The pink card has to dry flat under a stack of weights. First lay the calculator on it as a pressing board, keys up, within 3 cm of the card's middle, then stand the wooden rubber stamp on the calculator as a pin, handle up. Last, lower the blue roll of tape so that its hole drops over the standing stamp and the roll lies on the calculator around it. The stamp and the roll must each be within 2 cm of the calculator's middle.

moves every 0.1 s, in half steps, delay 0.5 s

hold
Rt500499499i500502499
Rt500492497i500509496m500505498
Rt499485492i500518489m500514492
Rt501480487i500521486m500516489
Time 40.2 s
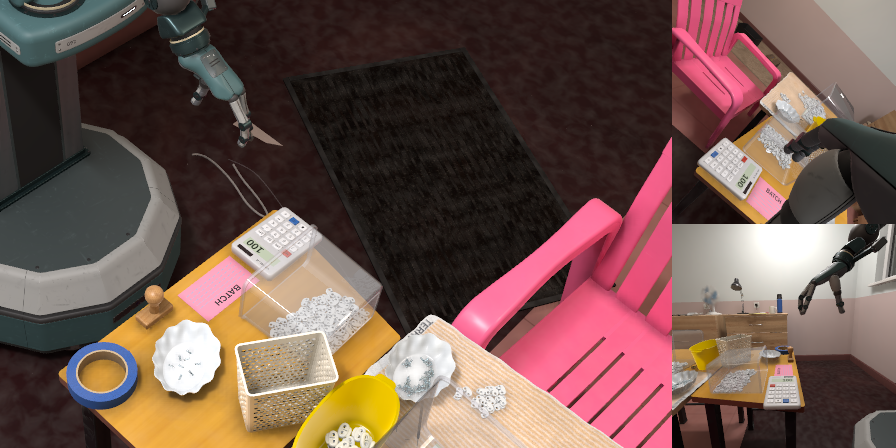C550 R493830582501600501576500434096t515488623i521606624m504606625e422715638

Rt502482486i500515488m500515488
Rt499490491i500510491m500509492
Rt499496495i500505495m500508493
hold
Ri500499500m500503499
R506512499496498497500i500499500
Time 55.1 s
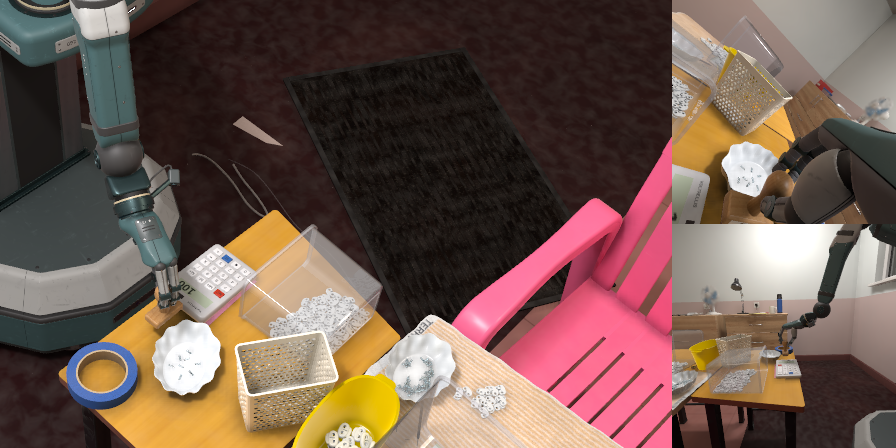C550 R477868521513595472543469415022t515528624i521566625m504565625e441745587

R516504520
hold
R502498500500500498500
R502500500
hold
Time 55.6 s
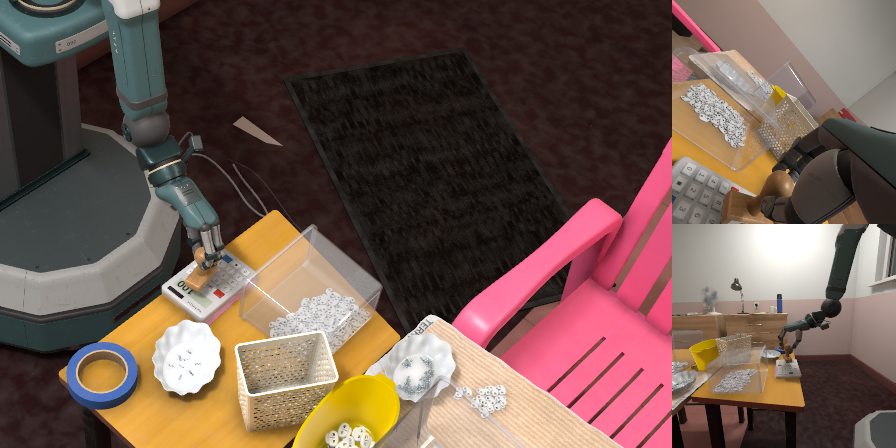C550 R492868540515595471560468427022t515528624i521566625m504565625e449743594

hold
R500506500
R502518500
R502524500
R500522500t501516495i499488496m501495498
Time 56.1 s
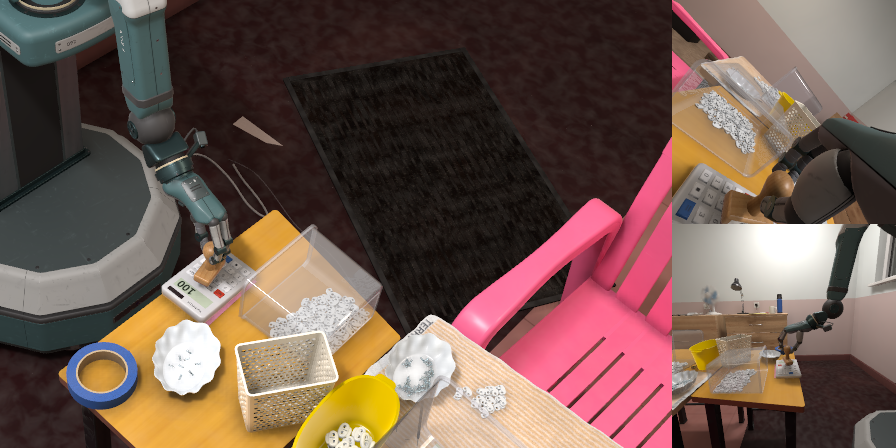C550 R494869543516595472562469428022t515528624i521566625m504565625e450743595

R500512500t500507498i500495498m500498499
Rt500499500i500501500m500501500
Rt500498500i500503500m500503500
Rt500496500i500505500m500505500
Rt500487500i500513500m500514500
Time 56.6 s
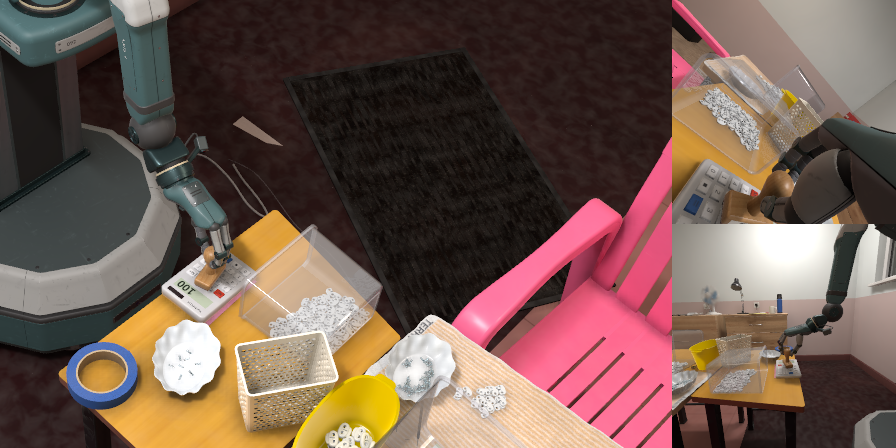C550 R494873543516595472562469428022t515528624i521566625m504565625e452746593

Rt500486500i500513500m500514500
Rt500490500i500509500m500510500
hold
hold
R490478498500502498500t500498500i500501500
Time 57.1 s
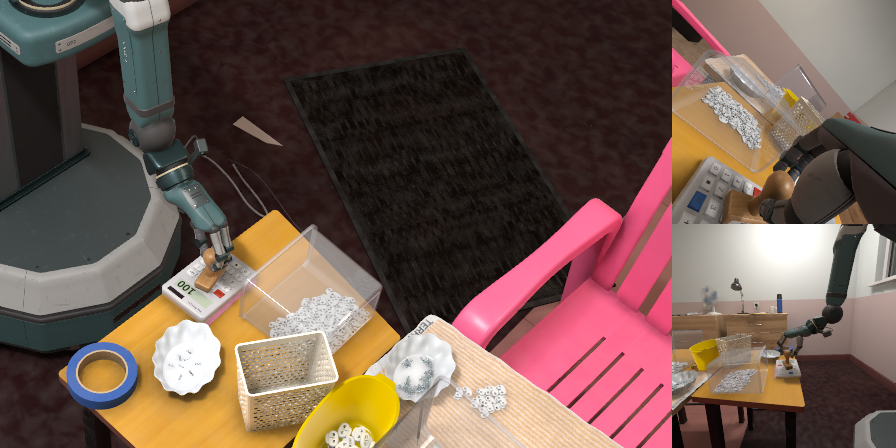C550 R494874543516595472562469428030t515525624i521570625m504569625e452747593

R477458493502508498500t500495500i500505500m500505500
R459458471505516495500t500483500i500517500m501516500
R448476446510526492500t501476499i500526498m501523500
R442494433511530488500t501472494i500527493m500523497
R444502434511532486500t500480493m500518495
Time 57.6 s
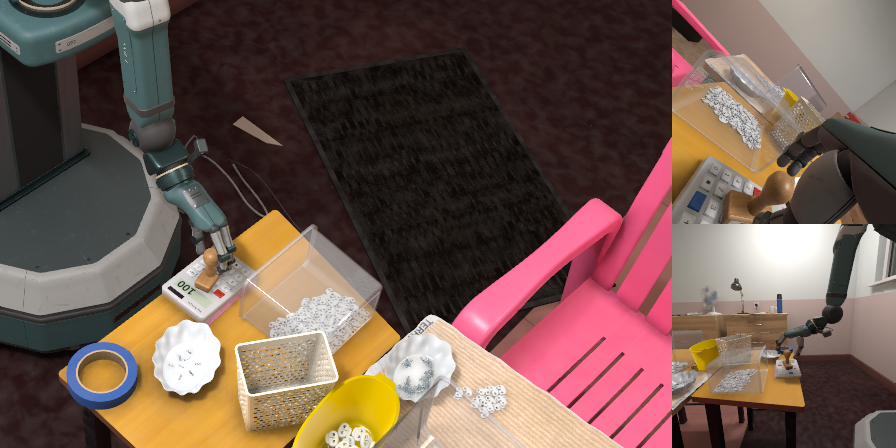C550 R494874543516595472562469428054t515513624i521581625m504582625e452747593

R448508436511530484500t500490494m500512495
R450508437511530484500
R449510439513530486500
R451508439515530487500t499500500
R453508441517528487500t498500500
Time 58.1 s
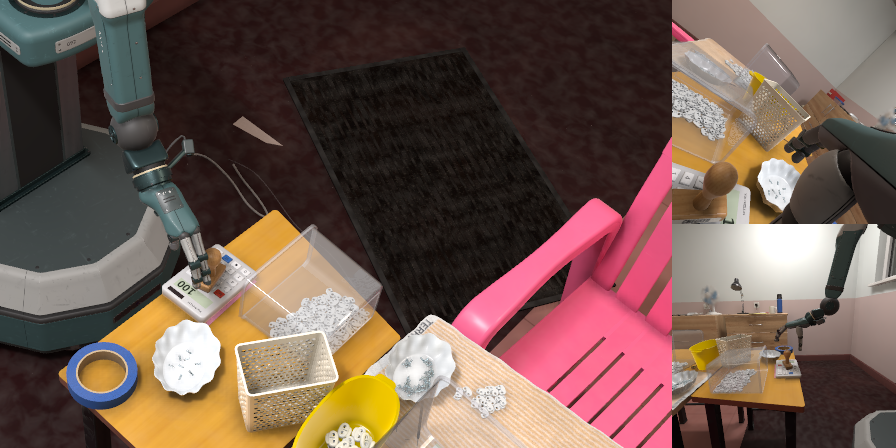C550 R483867532518595476544470416096t516485622i522610622m504606624e444742593

R455508442518528489500t501500500
R453508441520528490500
R451510439520528490500t501500500
R448510434518528489500
R447510430514528491500
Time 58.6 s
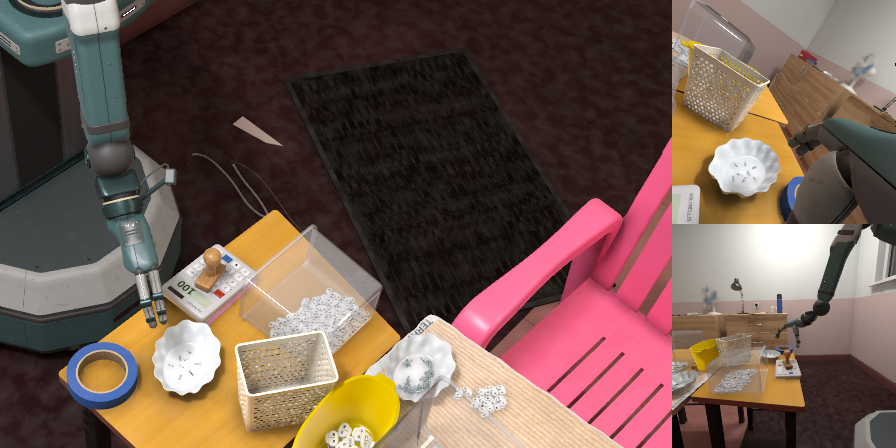C550 R472869517525595482516478404096t515479618i522615619m504616620e437745586

R453510431510522492500
R463508439507516495500
R479504463503510496500
hold
hold
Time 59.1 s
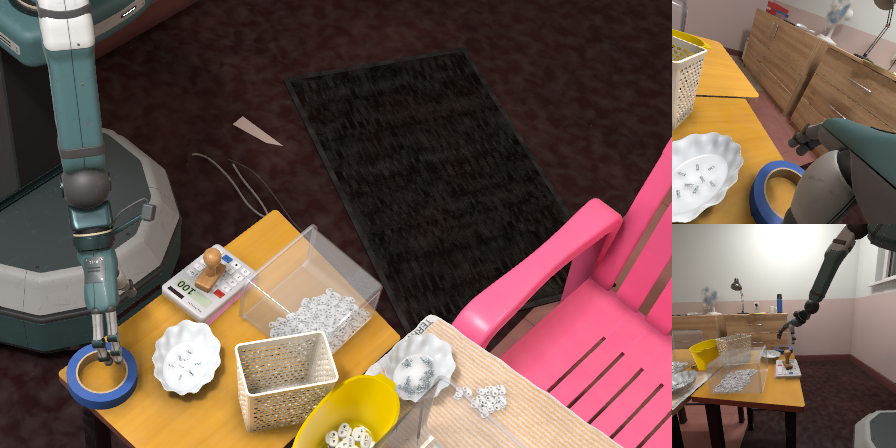C550 R460872501531595492490495401096t515479618i522615619m504616620e431749580

hold
R498520500
R498542500
R500560502
R500564502
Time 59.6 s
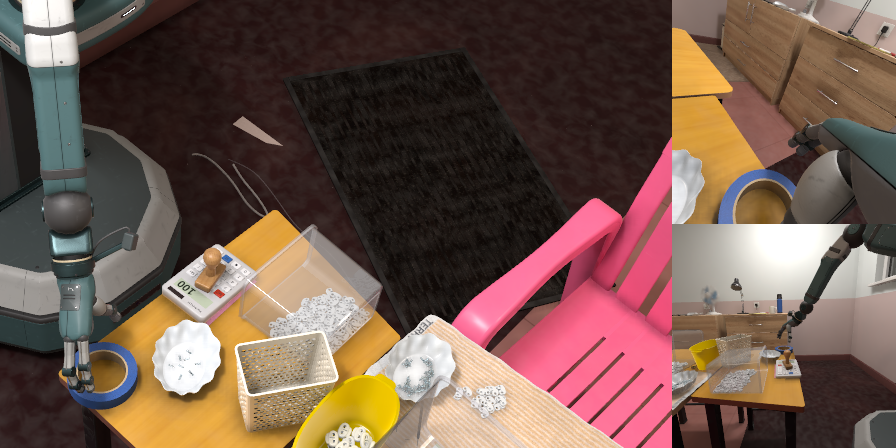C550 R455873491534594493480500402096t515479618i522615619m504616620e428755575

R500556502
R500542500
R500520500
R500506500
hold
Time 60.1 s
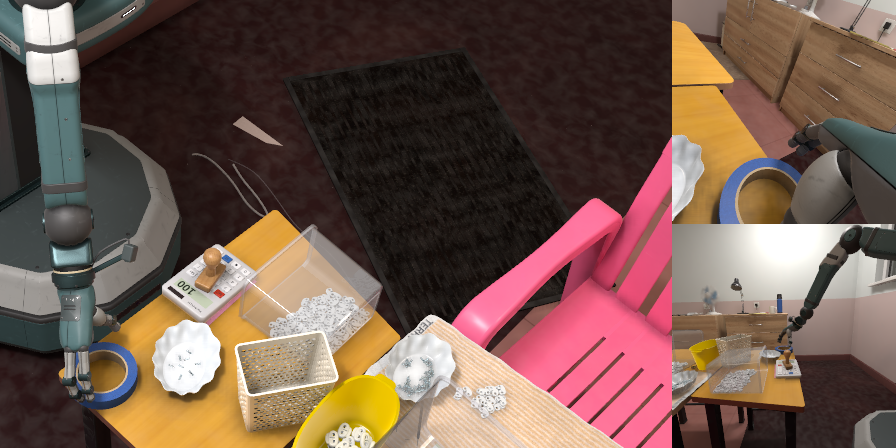C550 R454882491534594493480500402096t515479618i522615619m504616620e428760573

Rt500504503i500496503m500494504
Rt500510506i500490506m500488505
Ri500489506m500488505
R500500500t500510504m500495502
Rt500509503i499495502m500501500
Rt500521505i499489503m500498500
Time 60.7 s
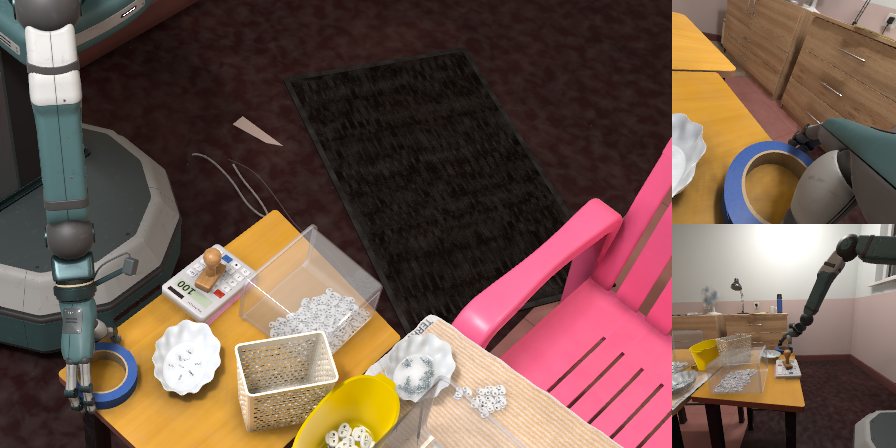C550 R455889491534594493480500402096t515479618i522615619m504615620e429767570

Rt500531506i498481505m500492501
Rt500533505i498477505m500490501
Rt500530504m500489501
hold
Rt500530504i499478505
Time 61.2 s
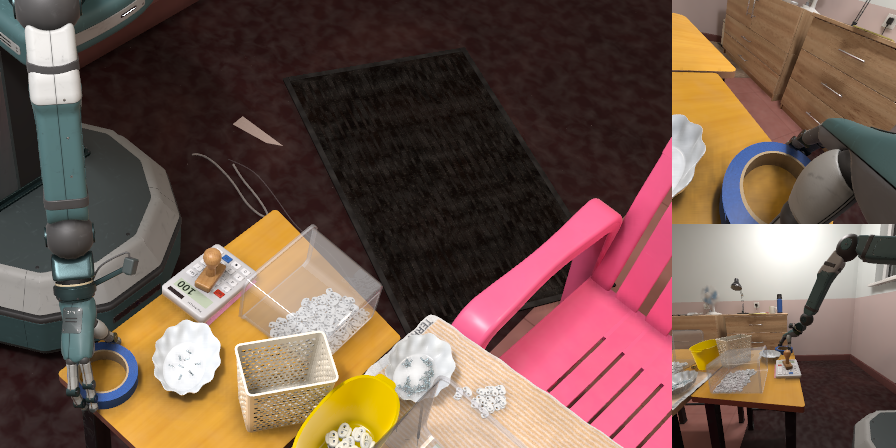C550 R454889491534594493480499402096t515483621i522611622m504608625e429766570

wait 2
R500494500t500527504i499481505m501491501
R502484500t500525504i498482505m501492501
R504462503t500524504i498483505
R510442510500498500500t499523504
R523428527500494502500t499522504
R538426543500490502500t499521504m501492501
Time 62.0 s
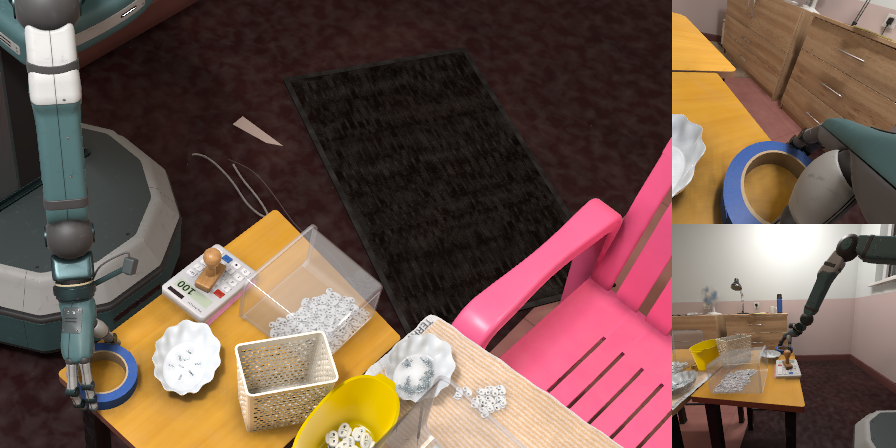C550 R454889491534594493480500402096t515486622i522609622m504607624e429766570

R553438560500486502500t500521504i499482505
R561452570500484502500
R566462575500482502500t501521504i499484504m501493501
R568466577500482500500
R568470579500482500500t501520504
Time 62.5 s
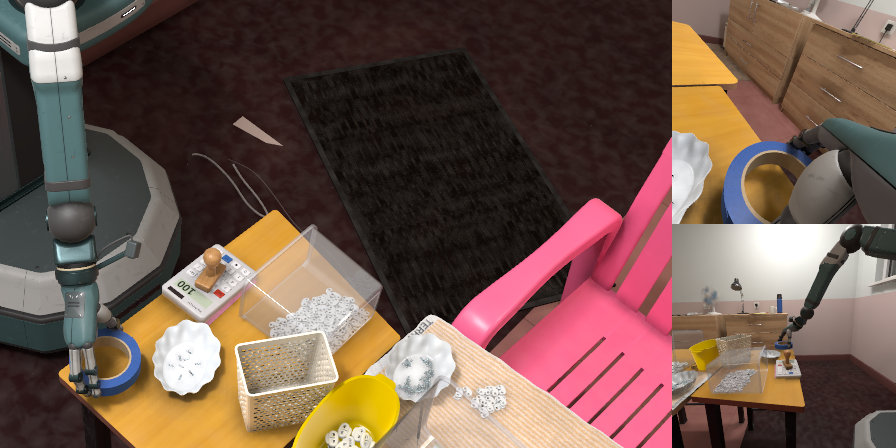C550 R457878494534594493482500402096t515487622i522610622m504608624e429757574

R566470579500480502500
R565470581500478502500
R565470583498480502500
R565476583498480500500
R561484580500480500500
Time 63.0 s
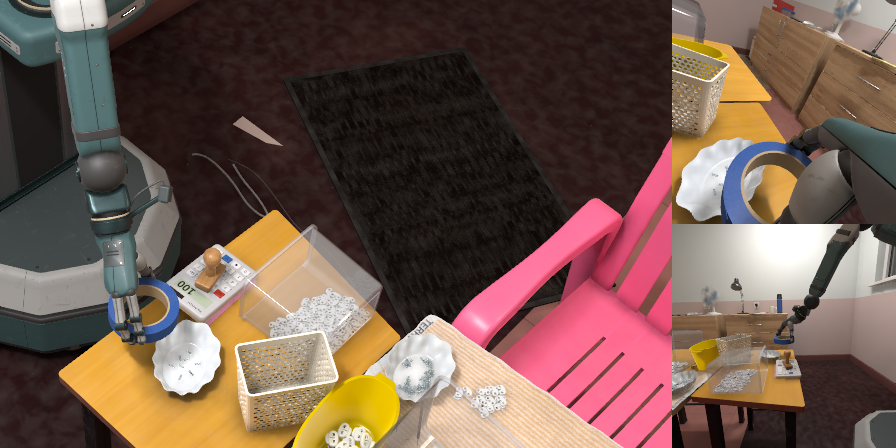C550 R471866511533594497496498400096t515486622i522609622m504607624e434744586

R550502565500484500500
R536516546500488500500
R521516525
hold
hold
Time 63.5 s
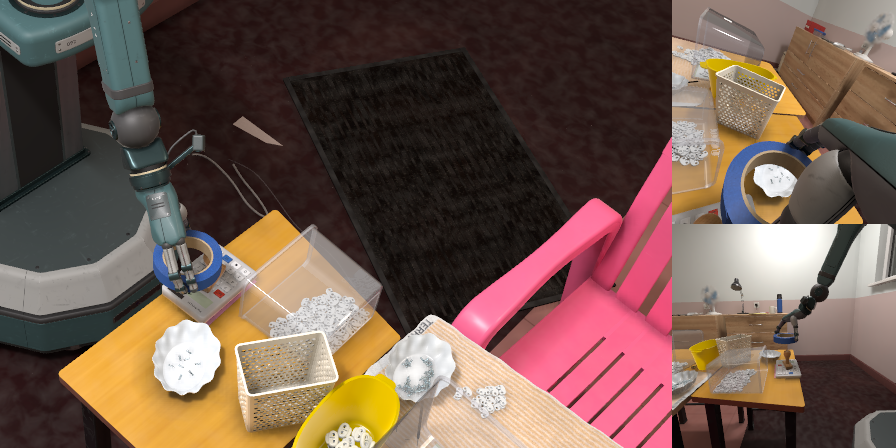C550 R486858532532595501514496401096t515486622i522609622m504607624e440735598

R500500500
R500502500
R500514500
R500528502500498500500
R500542502500498502500
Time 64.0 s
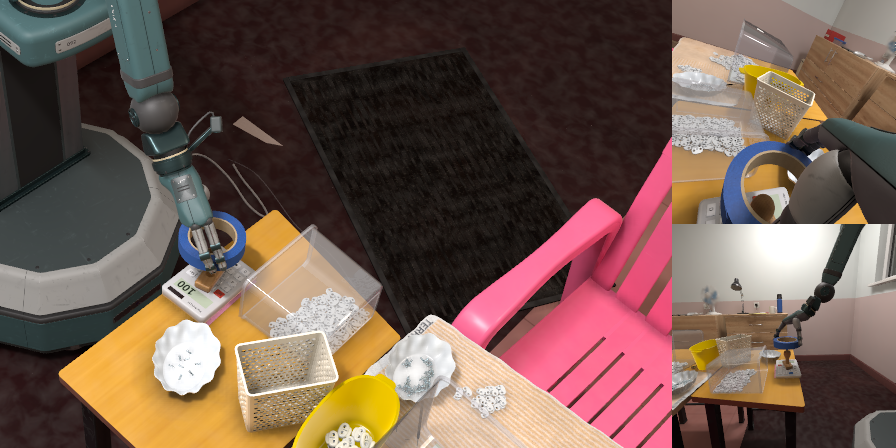C550 R494860542532595504523496403096t515486622i522609622m504607624e444735601

R500552500500496502500
R500562500
R500566502500498502500
R500560502
R500550500
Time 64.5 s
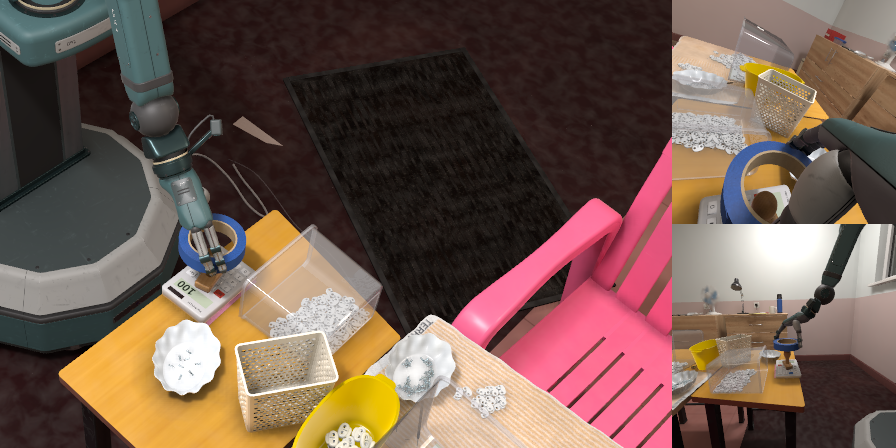C550 R494863543532595504523497403096t515486622i522609622m504607624e445736599

R500536500
R498526500
R498514500
hold
hold
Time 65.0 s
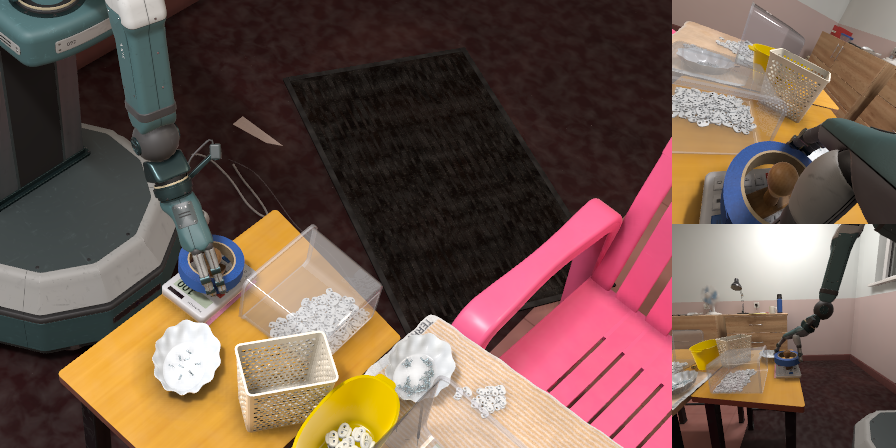C550 R494878543530595504525497403096t515486622i522609622m504607624e451747591

Rt500515504i498488504m501495501
R500498500t500505501i499496501m500498500
Rt500499500i500501499m500501499
Rt500498499i500503498m500503498
Rt500496499i500505497m500505497
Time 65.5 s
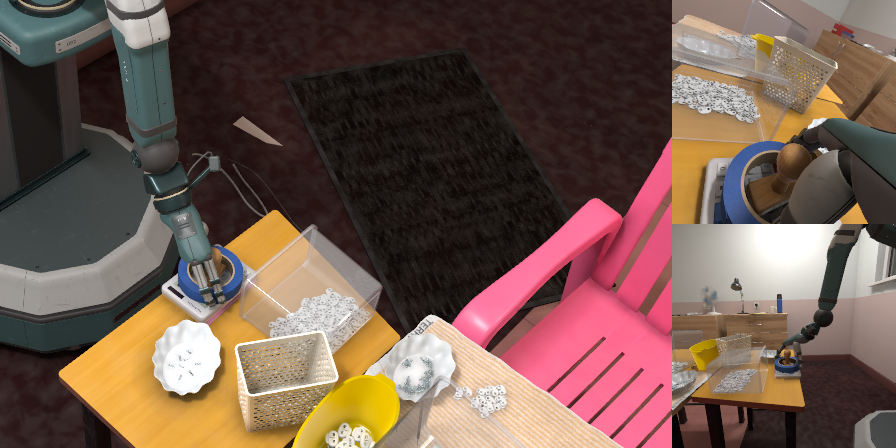C550 R494884543530595504525496403096t515486622i522609622m504607624e453752588

R500496500t501491494i500511493m500511493
R500482500t500493495i500507496m500507496
R500466502t500497497i499500500m500502499
R497442505t502501500
R494422509t502502501
R486412518i500498501
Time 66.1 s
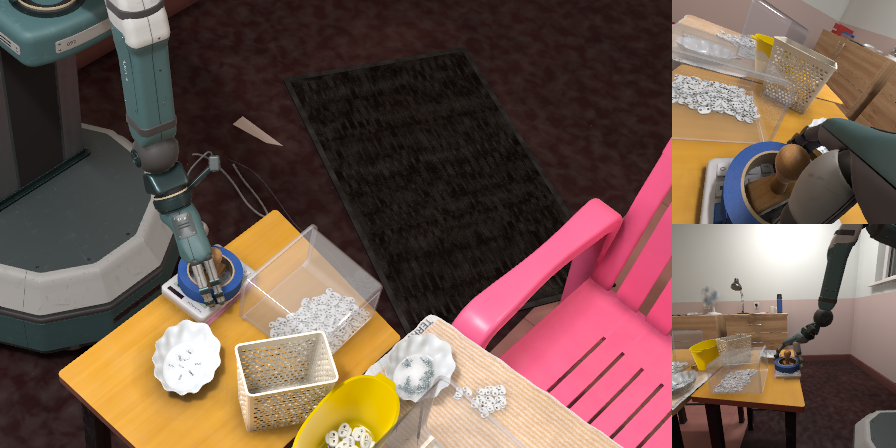C550 R494884543530595504525496403096t515482621i522614620m504611622e452752589

R480412527
R472418539
R464430548
R464448548
R469466541502500500500
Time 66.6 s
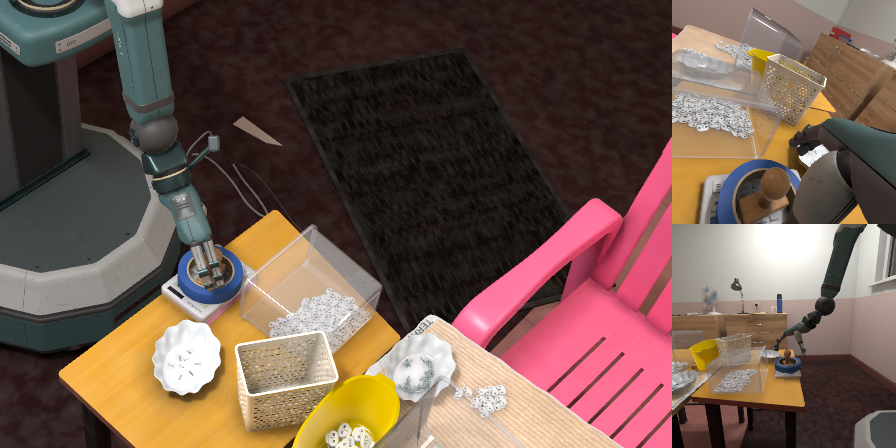C550 R493871544530595504525496403096t517478617i521616618m504616620e448743594

R483484525
hold
hold
hold
R500500500500500500500
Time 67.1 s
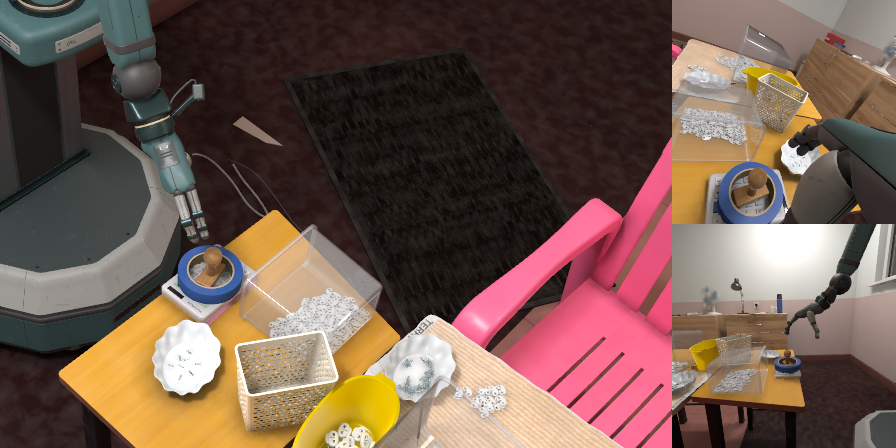C550 R484853554530595504525496403096t517479618i521615619m504615620e437727610

hold
hold
hold
hold
hold
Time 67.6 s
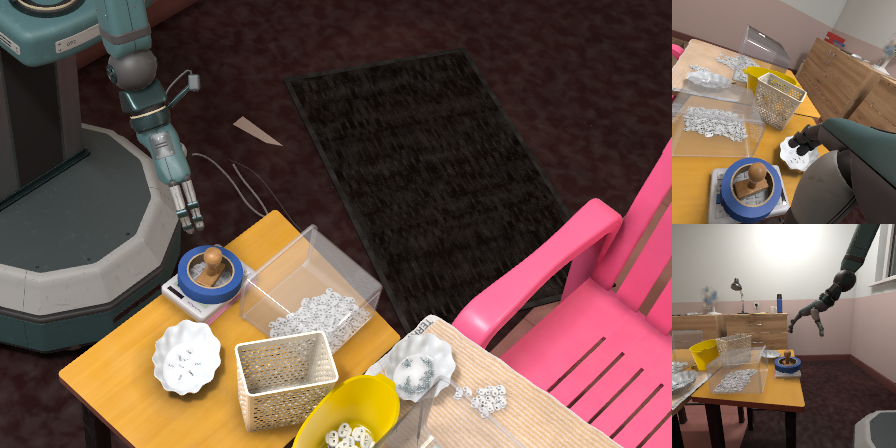C550 R483852557530595504524497403096t517479618i521615619m504615620e435724613

hold
hold
hold
hold
hold
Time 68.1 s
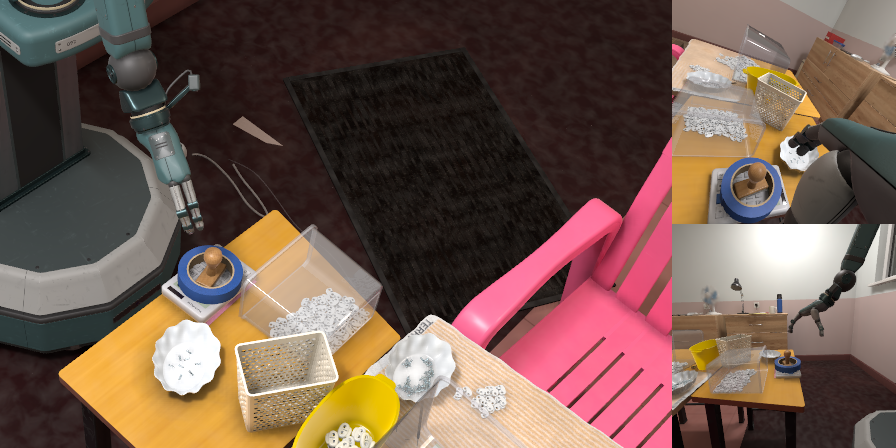C550 R483852557530595504524497403096t517479618i521615619m504615620e435724613

done
